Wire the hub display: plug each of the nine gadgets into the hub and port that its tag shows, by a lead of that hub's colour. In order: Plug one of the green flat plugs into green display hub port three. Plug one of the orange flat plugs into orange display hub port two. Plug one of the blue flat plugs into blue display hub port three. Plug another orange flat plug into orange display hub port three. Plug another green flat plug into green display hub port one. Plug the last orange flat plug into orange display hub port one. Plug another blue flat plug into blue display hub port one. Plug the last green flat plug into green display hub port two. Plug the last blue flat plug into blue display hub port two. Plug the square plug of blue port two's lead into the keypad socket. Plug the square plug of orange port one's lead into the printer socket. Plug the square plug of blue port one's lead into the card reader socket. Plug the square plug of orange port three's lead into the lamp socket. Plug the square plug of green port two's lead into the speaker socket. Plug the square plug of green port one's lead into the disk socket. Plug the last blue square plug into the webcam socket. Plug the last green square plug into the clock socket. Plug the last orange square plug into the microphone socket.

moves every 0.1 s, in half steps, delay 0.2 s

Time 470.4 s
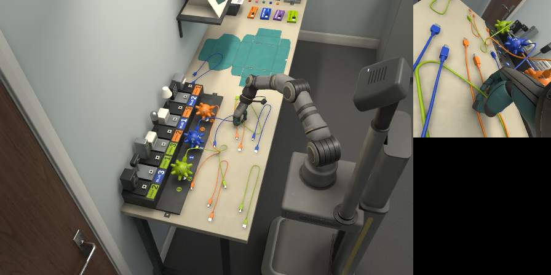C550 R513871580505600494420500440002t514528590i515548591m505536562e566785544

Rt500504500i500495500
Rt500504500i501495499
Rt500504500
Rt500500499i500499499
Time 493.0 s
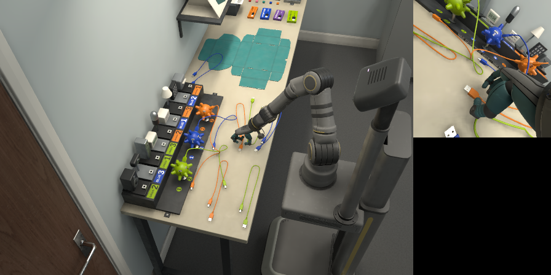C550 R512867544495599484405500531016t514519591i514559591m505536562e580756525

R498516497
R499510498t500503500i500497500
Rt500505500i500495500
hold
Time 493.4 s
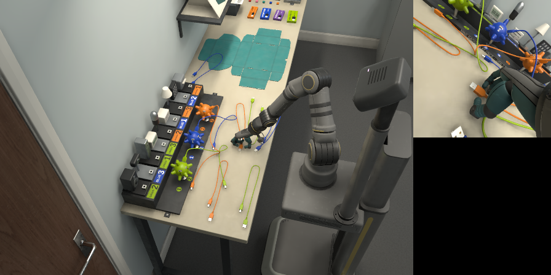C550 R512871543495599484405500531016t514520590i514559591m505536562e580759529

Ri501496501
Ri500496501
Ri500496501
Rt500503501i500496501
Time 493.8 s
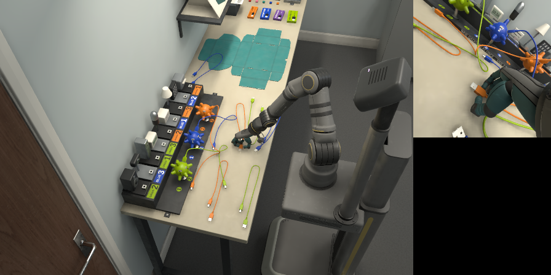C550 R512871543495599484405500531009t514523590i515554591m505536562e579759529

Ri500496501
Rt500501500i500499500
Rt501504498i501495497m500500498
Rt501509496i502492495m500500497
Rt501510496i502490495
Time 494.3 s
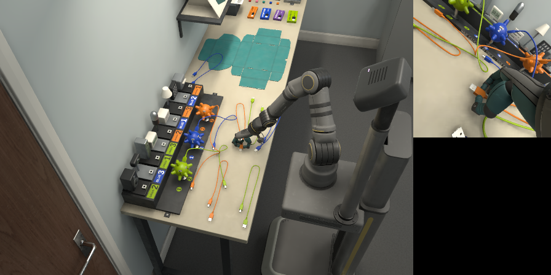C550 R512871543495599484405500531006t514525590i515550592m505536562e579759529

Rt501510496i502489495m500500497
R498498501
R498492501m500500497
R498476501
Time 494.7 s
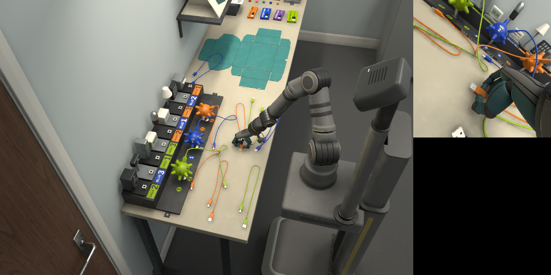C550 R512871543495599484405500531005t515526589i516550591m505536559e579760529

R498454501t501509496i501491495m500500497
R501424502t500505498i500494497
R500402500t500504499i500495498m500500498
R500400497m500501498
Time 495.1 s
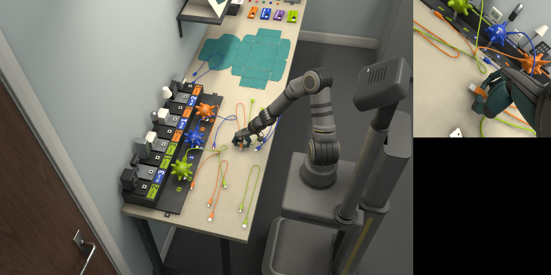C550 R511868543495599484405500531005t515526590i516550592m505536556e581758528

R500416497i500495497
R502446499t501506497i501494496
Rt500505498i501495497
Rt500504498
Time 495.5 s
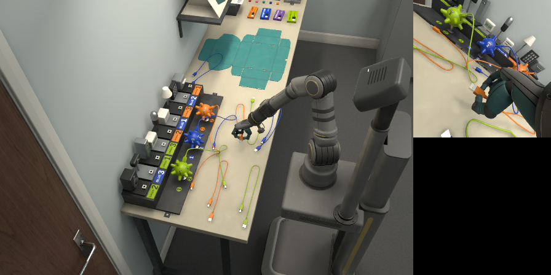C550 R512854543495599485405500531006t515526590i515550592m505537553e579749513

hold
hold
hold
B500496500
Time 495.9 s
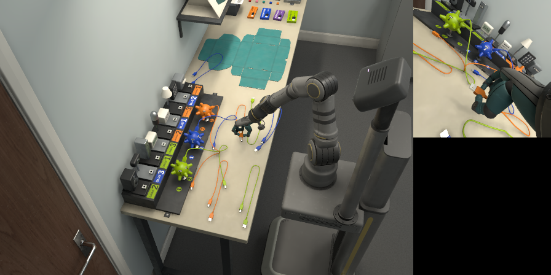C550 R512850543495599484405500531006t515526590i515550592m505537553e579747509

B500484500
B500468500
B500454500
B500447501
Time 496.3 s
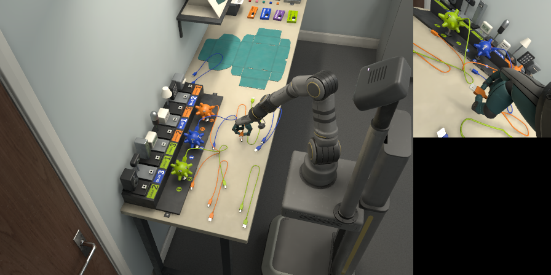C550 R513850546495599485405500531006t515526590i515550592m505537553e580747511

B500448501
B500457500
B500472500
B500488500
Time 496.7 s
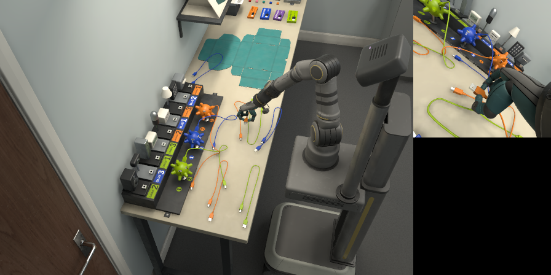C550 R519850568495599484405500531006t515526590i515550592m505537553e586747531

hold
hold
hold
hold
